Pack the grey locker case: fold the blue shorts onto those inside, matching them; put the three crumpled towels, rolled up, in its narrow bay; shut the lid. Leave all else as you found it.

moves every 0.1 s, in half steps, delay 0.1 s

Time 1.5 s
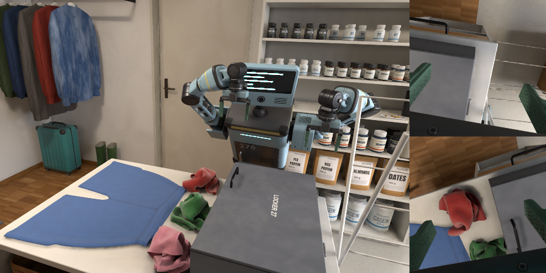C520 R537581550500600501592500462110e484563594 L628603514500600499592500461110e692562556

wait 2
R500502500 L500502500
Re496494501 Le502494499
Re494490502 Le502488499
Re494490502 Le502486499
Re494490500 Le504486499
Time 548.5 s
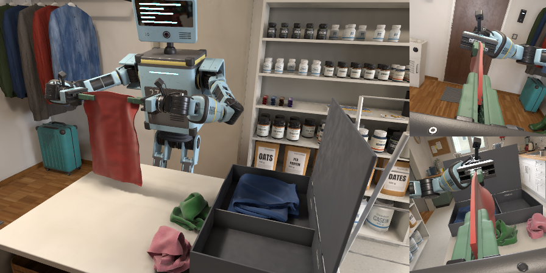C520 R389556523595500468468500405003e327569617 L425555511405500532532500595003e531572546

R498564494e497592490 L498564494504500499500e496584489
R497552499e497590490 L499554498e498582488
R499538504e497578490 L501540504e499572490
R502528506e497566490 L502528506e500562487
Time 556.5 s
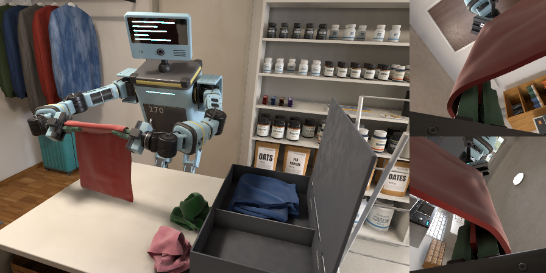C520 R381580498594489468515427567003e334581593 L416580486406490532471574439003e512581531

R502520499532496489500 L500518500530504490500
R503522501532496487500 L500522500531504492500
R501528504532496487500 L501528502533504491500
R501530504532496487500 L501532504533504491500
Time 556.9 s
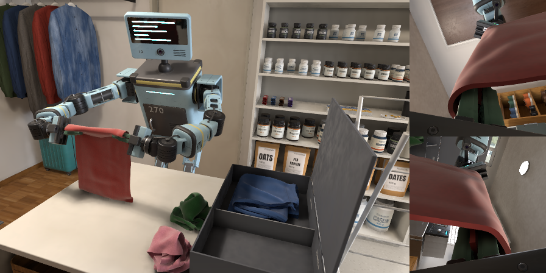C520 R381585498594488468505412547003e334582593 L416585486406489533476588460003e511582532

R501532504529496486500 L502532506534504493500
R502536506531496486500 L502536506534504493500
R502536508532496487500 L502536506533504491500
R503532510532496487500 L502532508533506491500e503506501
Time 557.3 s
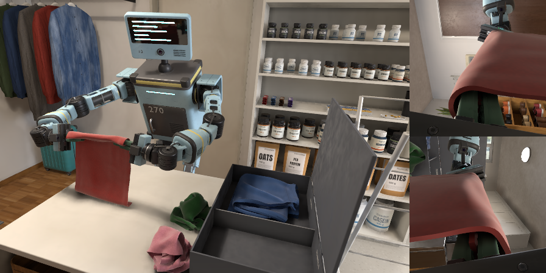C520 R381592499594486468494403525003e335586593 L416592487406487532481597484003e511586532

R505530515532496489500 L505530515532506489500e515506501
R507528523530494490500 L507528523530504490500e528508503
R512520536527496491500 L513524534527504491500e544506507
R514518542523496494500 L516520541522504491500e551506508
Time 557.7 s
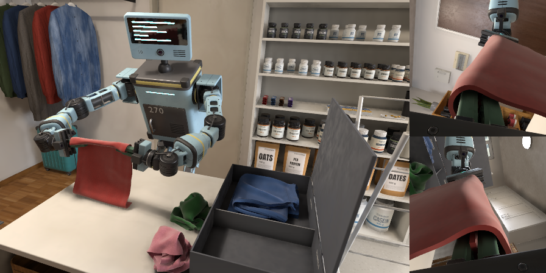C520 R383599502594486468486401502003e333588596 L417598491406486532488599508003e514588533

R509512529516498497500 L509510529515502493500e535504505
R503502510
hold
hold
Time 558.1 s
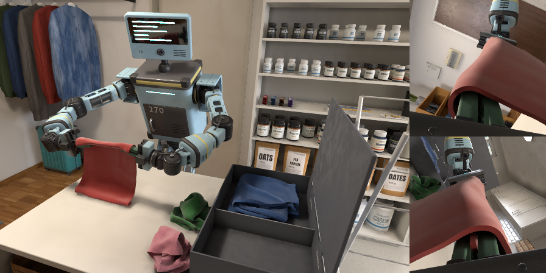C520 R385601508594487468483402490003e328589601 L419601496406487532493598519003e521589534

hold
L501500502
hold
hold
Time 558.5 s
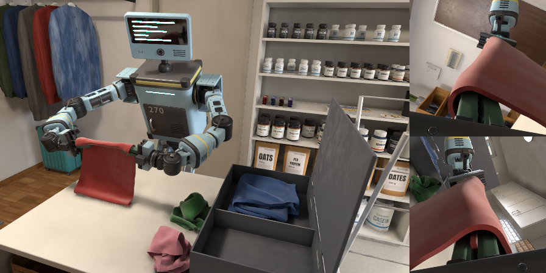C520 R385601508594487468483402490003e328589601 L419601496406487532493598519003e521588534

hold
hold
hold
hold
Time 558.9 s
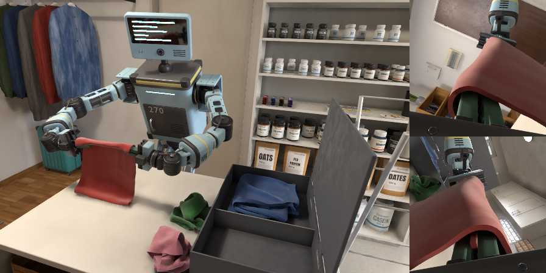C520 R385601508594487468483402490003e328589601 L419601496406487532493598519003e521589534

hold
hold
hold
hold
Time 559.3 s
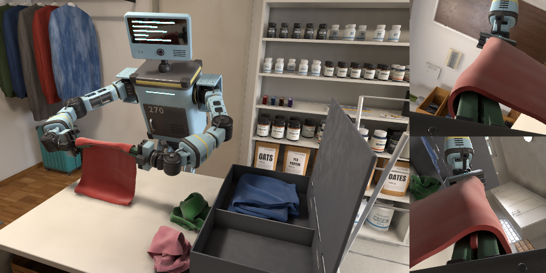C520 R385601508594487468483402490003e328589601 L419601496406487532493598519003e521589534

hold
hold
hold
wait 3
R507502523508498498500e482492516 L509504520507502496500
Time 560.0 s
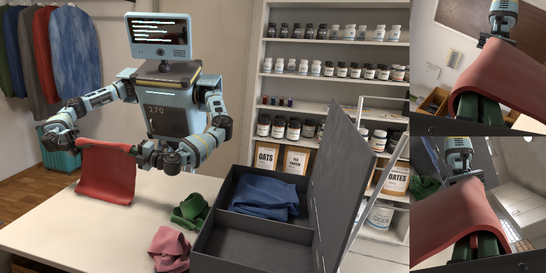C520 R385601508594487468483402490003e328589601 L419601496406487532493598519003e521589534

R515506546515496495500e468488536 L516510543515502493500e547490508
R518510555520496496500e467486540 L519512553516502492500e551484508
R517514553518498496500e471484535 L517514551516502492500e542480507
R516520549520498496500e474482530 L516520548518504490500e538482506
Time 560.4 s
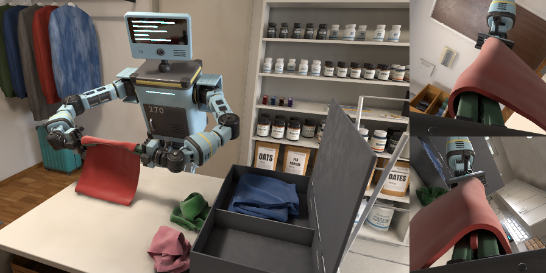C520 R388603517594488468481404479003e323587607 L422603505406488532497596528003e529587535

R515520546520496496500e478480524 L515522546518504490500e532482506
R516522548520496498500e482480521 L515524546518502490500e529482505
R515522546522498497500e483480520 L517524545518502492500e525480505
R515526546522498497500e487482517 L516530543520502489500e520482504
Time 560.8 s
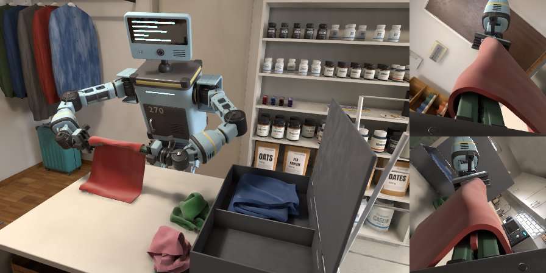C520 R391608527594490468479409465003e318583613 L426608515406491532505591540003e537583537

R514526544520498498500e490484514 L514530544520502489500e518484505
R514528542520498498500e491484511 L514530542518502490500e514484504
R514530544520498498500e492486509 L514530542515502489500e511484503
R514532542519498500500 L513532540515502489500e509482501
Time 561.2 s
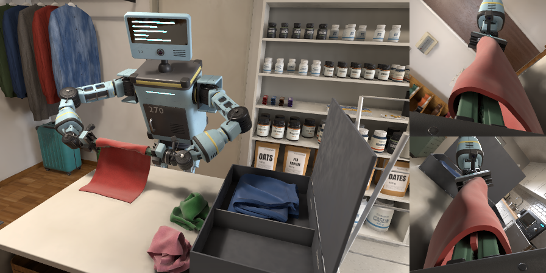C520 R394614537594493468477416451003e316579617 L429614525405493532512584552003e541579538

R513532540519498500500 L515534539515502489500e512492504
R513532540519498500500 L515534539515502487500
R513534540520498502500 L513536540515500487500
R513534540518500503500 L512536538513500487500
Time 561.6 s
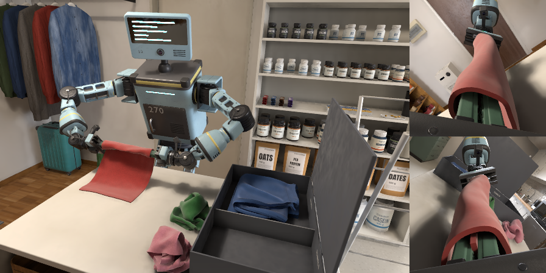C520 R397621546595498468478423440003e314579620 L432621534405499532520577561003e544578539

R512536538518500505500 L512538536512500486500
R512538536519502506500 L512538536511498484500
R511538534518504511500e495492510 L514540535508496480500
R511540534517506513500e495488510 L513542534507494477500
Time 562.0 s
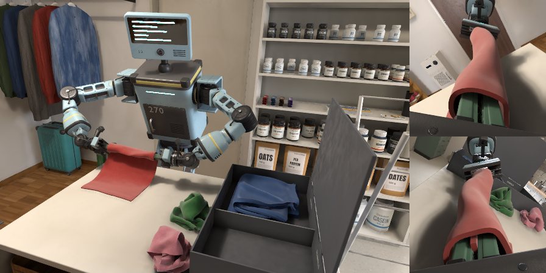C520 R400629554594506467480431430003e313579623 L435629542405507531527569568003e547579540

R513540532518510517500 L513542532505490475500
R512542530521512520500 L510544530503488472500
R509542529521514520500 L509546529505486469500
R508542525522516522500e496490506 L508544525505484469500e507496502
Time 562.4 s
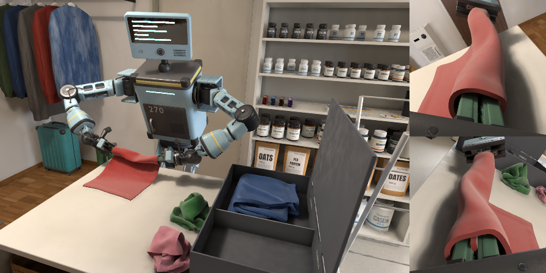C520 R402638561589524462483440422003e311577626 L438639549406524524534560572003e550578542

R507540523522516522500e497490499 L509542522506484468500e505498503
R506538519524516522500e499500503 L509540520506484468500e509512508
R503536516524518522500 L508536518506484468500e516532518
R502536514524518522500 L508536516506484468500e521552525
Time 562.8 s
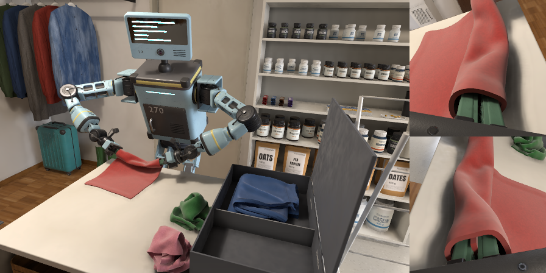C520 R404647565578545457481451415003e311577628 L439647553412545513537550579003e552579543

R500530513521516520500e501544527 L508532516507484470500e520560529
R498518507513510513500 L506518504505488482500
L504506499
hold
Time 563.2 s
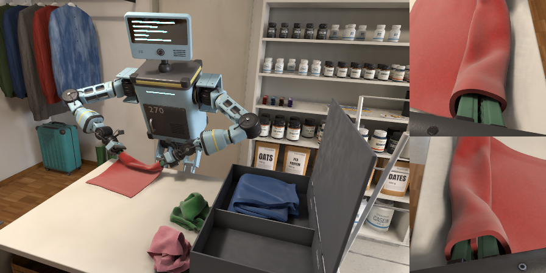C520 R405652568569558456479459411003e311585632 L440652555419558508537541583003e555589548

hold
hold
R496500501511508496500 L504500499510492497500e504508507
R496500499522512491500e501492496 L501500497522488495500e504510507
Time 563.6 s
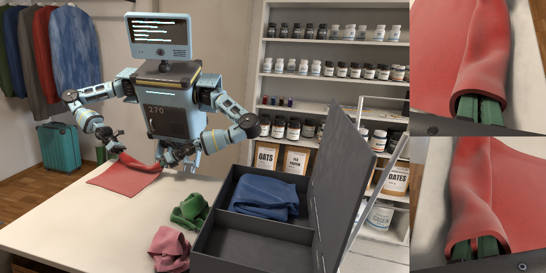C520 R405652567568558456478460411003e311585632 L440653555419558508537540584003e555589548

R495500497526512489500 L501500497527486493500
R495502497526512489500e499492492 L501500496525486494500e501504502
R497502497526514489500 L501500496525488494500
R497500499523514488500e500502500 L501500496525488494500
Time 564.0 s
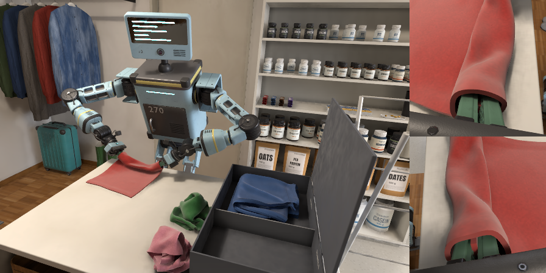C520 R404653567570561462467480408003e311583631 L440653555421560511530521593003e555591549

R496498495523514488500 L501498496525486494500
R496500495524514490500 L501500496527484493500
R496500495524514490500 L500500494527484493500
R497500497524514490500 L500500494525486494500
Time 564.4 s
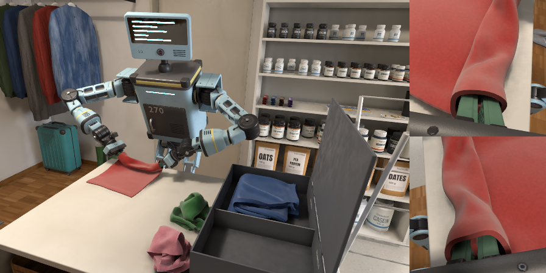C520 R404653567571561465457499410003e311583630 L439653555423562516521501598003e554590548

R496500495524514490500 L500500494525486494500
R496500495524514490500 L500500494525484494500
R496502495526516489500e501494491 L500500494525484494500
R496502495525516492500 L500500494525484494500
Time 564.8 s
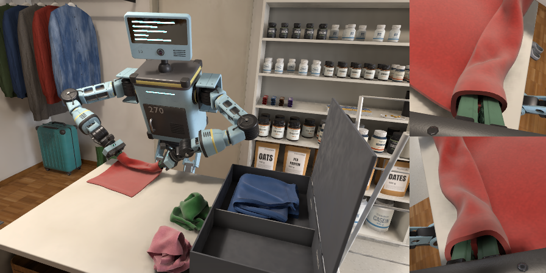C520 R404653566573561470449519416003e312583629 L439653554424562519510482598003e553591547

R494500494525516492500 L500500494525484494500
R494500494525516492500 L500500494525484492500
R494502494525516492500 L499500492525484492500e494492494
R496500493525518492500 L499500492527484491500e493488492
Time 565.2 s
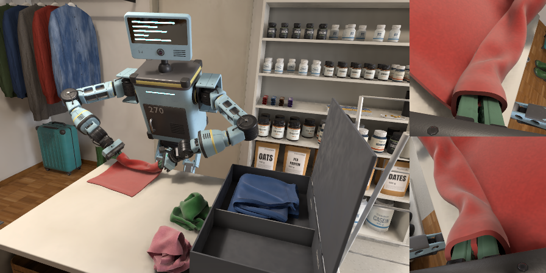C520 R404653566574562473442537427003e312583627 L439653554425562523498464593003e553591547

R495500491525518492500 L499500492527484491500e489476485
R493502492525516492500 L499500490525482492500e481458475
R493502492525516492500 L499500490525482492500e479456475
R493500492525518492500 L500500487525482492500e481464481
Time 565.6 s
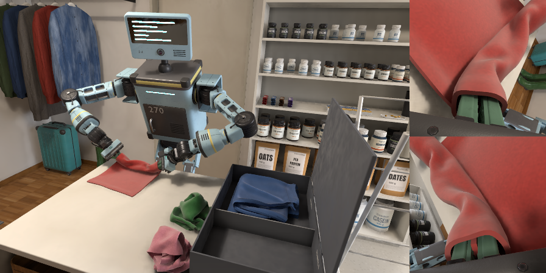C520 R404653565575562476438553443003e312583626 L439653553426561526486447583003e550586543

R495500491527518491500 L500500487524482490500e482472485
R495502491527516491500e502492487 L498500488524482490500e483476487
R495502491525516494500e503484482 L498500488524482490500e486478488
R494502489525518494500e505482482 L498500488525482492500e486480490
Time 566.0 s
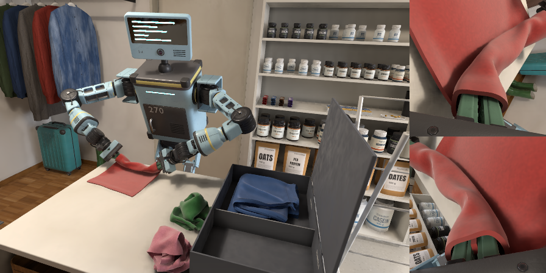C520 R403653563577561479436567462003e313583624 L438653551426561529472434570003e546580540

R495502491525518494500e503484484 L500500487525482492500e486482490
R492500490525518494500e505482484 L501502489526484489500e486482490
R495500491527518491500e506478479 L499500490526484489500e484482490
R495500491527516491500e508478479 L496498489524482490500e485482492
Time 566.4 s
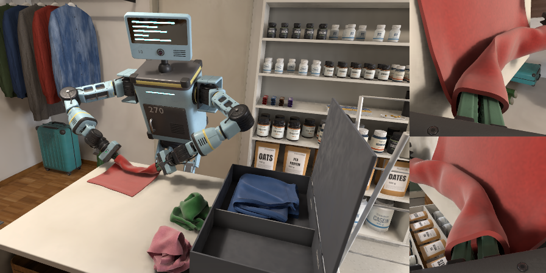C520 R403653561577560480437576484003e314580621 L438653550427560532460424552003e543577538

R495502491527516493500e508480479 L498502488524482490500e485484492
R495500491525516494500e508480479 L498500488524482490500e485484492
R495502491527518493500e508482479 L499500490526482489500e484484490
R495500491525516494500e508482480 L499500490524484490500e485484492
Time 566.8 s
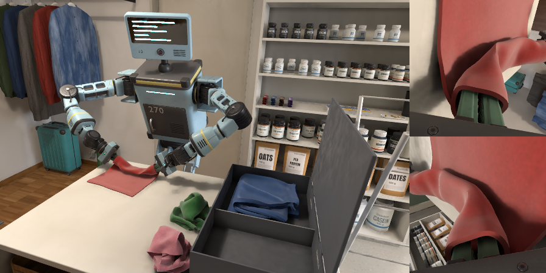C520 R402653559579559483441580507003e315575616 L437653547427560533449420531003e539574536

R496500495516510497500e504488488 L498500494e491490497
L499498498504498499500e497494499
L502500499
hold
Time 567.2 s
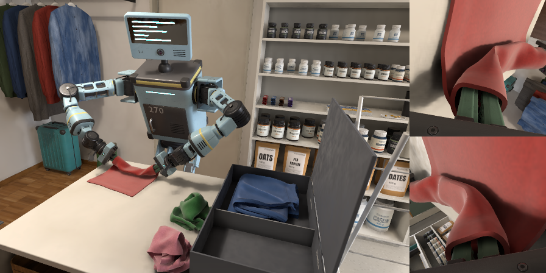C520 R401653558579559483444581518003e317573613 L437653547427559535445419521003e537572535

hold
R500500500500500500500 L500500500500498500510
L500500500500498500509
hold
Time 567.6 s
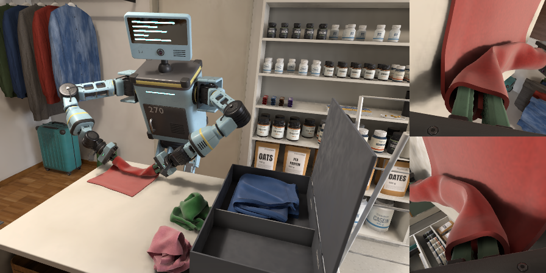C520 R401653558579559483444581518003e317573613 L437653546427559534445419521012e537572535

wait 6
L502500499
L504500499502500499500
L508498498
L509494495
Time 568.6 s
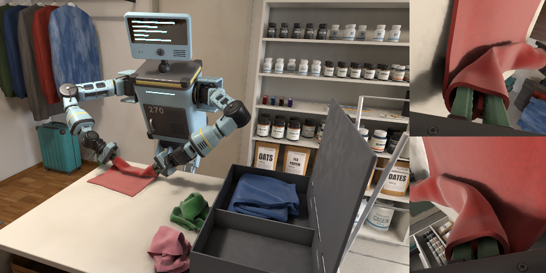C520 R401653558579559483444581518003e316573613 L437653546427559535445419520012e538572535

L513492494
L516492492
L518490492
L520490491
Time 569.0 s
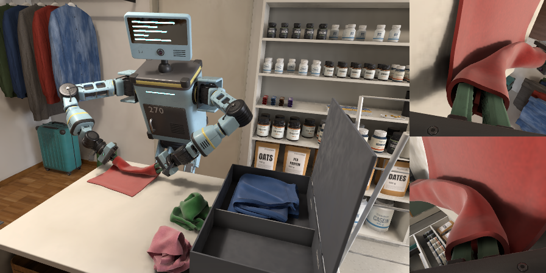C520 R401653558579559483444581518003e317573613 L439652545427559535445419520011e540571536

L522488491
L524488490
L524488490
L522488491
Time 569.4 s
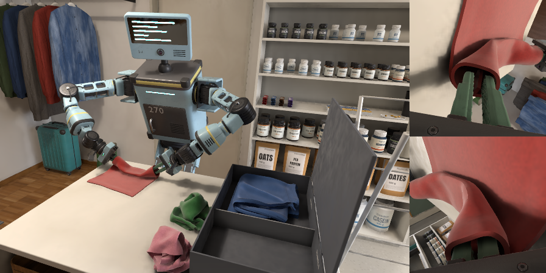C520 R401653558579559483443581518003e316573613 L444649543427559534444419520012e544569538

L522486491
L522486489
L522488489
L520490489
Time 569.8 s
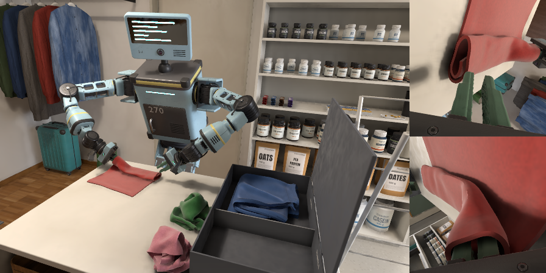C520 R401653558579559483444581518003e316573614 L449646541427559535444419520012e549567540

L513492494
hold
hold
hold
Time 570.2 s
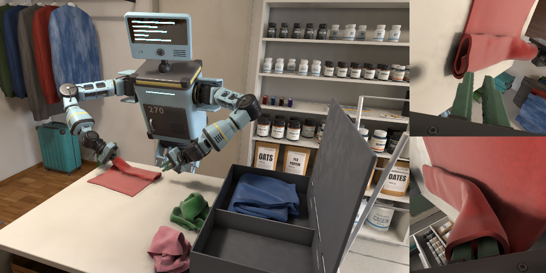C520 R401653558579559483443581518003e316573613 L452645539427559535444419520012e551566541

L495498504492506501500
L489496506484512501503
L487494504479512501500
L489494504479512501500
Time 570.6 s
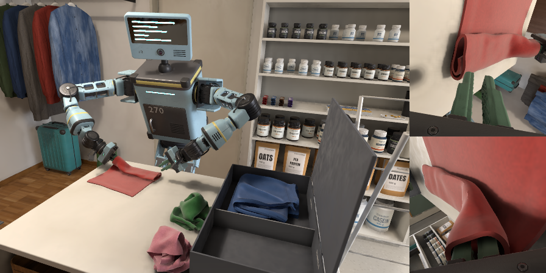C520 R401653558579559483443581518003e316573613 L451644540429561534446421530015e550565541

L489494504480512502500
L487494504480514502500
L487494506477514501500
L487496506477514501503
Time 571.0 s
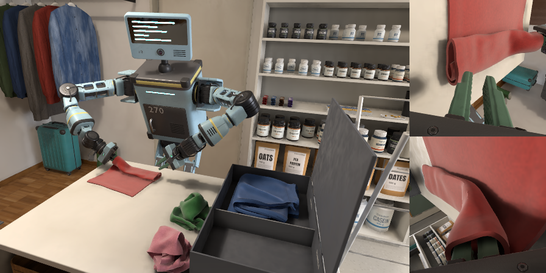C520 R401653558579559483443581518003e316573613 L448643541431565531451426547015e547562540

L487496504475514502500
L487498504475514502500
L487498504475516500500
L485500507475518500503
